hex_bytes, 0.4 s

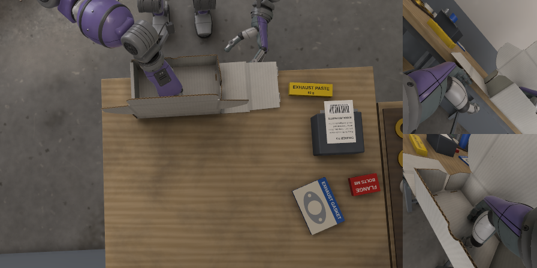R -86 1239 257, 0 100 0, 51 0 -86, 47, tips 14 15 124, 21 76 125, 4 77 125, -12 78 122. L 95 1274 356, -80 12 -58, -58 3 81, 54, tips 15 -12 125, 21 -81 125, 4 -81 125, -12 -82 122. Base. Camera 2057, -1 99 10, 100 1 0

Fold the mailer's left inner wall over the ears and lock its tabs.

80080080080080080087780681180A7F880F80A8008008008008008009827B47F673C7B0A518428037F87FF7FC7FD7FF800813800800800800800800800
